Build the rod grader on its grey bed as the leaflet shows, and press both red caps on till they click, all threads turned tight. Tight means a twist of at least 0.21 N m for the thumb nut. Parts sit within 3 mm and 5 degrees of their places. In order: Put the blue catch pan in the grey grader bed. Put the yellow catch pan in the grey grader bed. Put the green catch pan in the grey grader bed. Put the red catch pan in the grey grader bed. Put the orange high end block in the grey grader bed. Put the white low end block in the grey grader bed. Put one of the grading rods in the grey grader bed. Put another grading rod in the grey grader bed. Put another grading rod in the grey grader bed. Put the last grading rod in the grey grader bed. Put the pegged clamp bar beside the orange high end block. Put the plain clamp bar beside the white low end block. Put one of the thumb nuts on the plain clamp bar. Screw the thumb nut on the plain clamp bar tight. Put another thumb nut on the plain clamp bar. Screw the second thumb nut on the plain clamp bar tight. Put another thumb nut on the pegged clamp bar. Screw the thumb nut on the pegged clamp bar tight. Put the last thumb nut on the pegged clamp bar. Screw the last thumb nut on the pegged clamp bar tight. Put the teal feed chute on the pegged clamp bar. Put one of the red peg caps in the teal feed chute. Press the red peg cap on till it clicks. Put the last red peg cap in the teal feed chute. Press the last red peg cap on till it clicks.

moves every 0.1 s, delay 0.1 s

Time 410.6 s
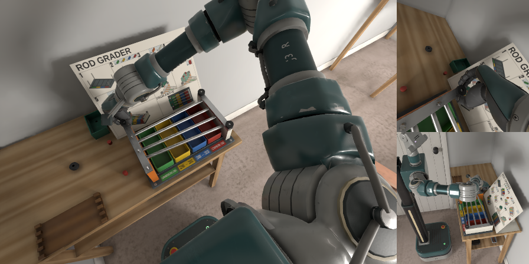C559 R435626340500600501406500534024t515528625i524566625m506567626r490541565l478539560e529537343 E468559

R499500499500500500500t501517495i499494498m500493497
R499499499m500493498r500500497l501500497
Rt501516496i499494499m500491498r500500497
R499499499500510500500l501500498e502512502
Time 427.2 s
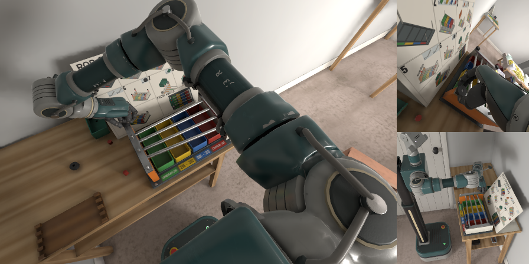C559 R435627341500600500580500561019t510529624i525560625m506565626r490543556l478542551e492550334 E468559

Rt518529488i497490496m500483493
R501500499500505500500t517531488i496489496
R501500499500514500500
R501500499500517500500t518531487
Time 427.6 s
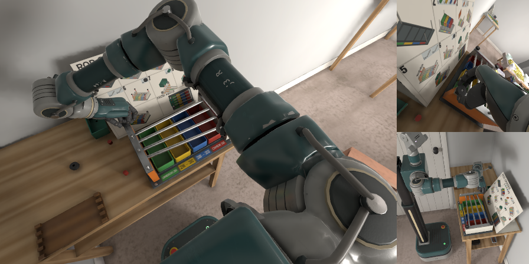C559 R435627340500600501581500559019t512529624i525561625m505565626r490543556l478542551e491550334 E468559

R502500499500511500500
Rt517530488m500482492
hold
hold
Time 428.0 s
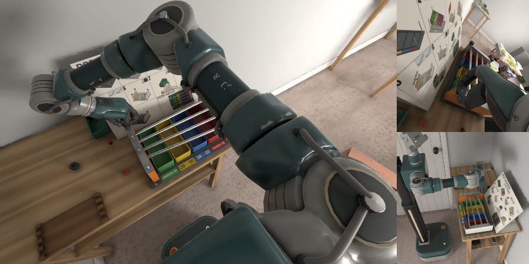C559 R435627341500600501589500546020t512529624i524561625m506565626r490543556l478542551e490551333 E468559

Rt510517495i498494498m499490496
Rt501502500i500499500m500499500
Rt500499500i500501500m500501500
Rt501499500i500502500m500502500
R501500498t502499500i499503500m500502500
Rt502499500i499503500m500503500
